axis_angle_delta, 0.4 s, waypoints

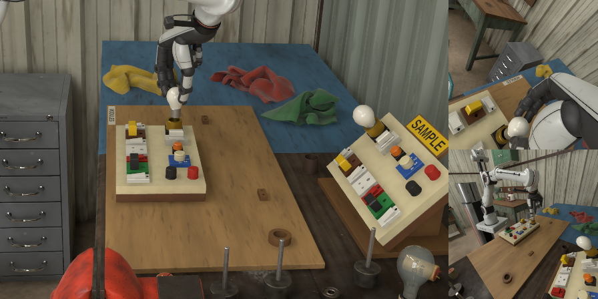R 616 -6 155, 0 0 -100, -18 98 0, 36, tips 22 35 177, 34 92 178, 9 93 177, -14 61 79, -31 59 72. Base. Camera 56 -1556 755, 37 83 -41, 92 -38 6

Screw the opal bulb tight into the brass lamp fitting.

position: -0.2 0.1 -0.5; rotation: 0.83 0.11 -0.54 0.1; gripper: 2.1; thumb: 0.2 1.6 -0.3; index: -0.2 -1.0 -0.3; middle: 0.0 -0.6 -0.2; ring: 0.0 0.0 0.0; little: 0.1 -0.1 0.1
base: 0.0 0.0 0.0
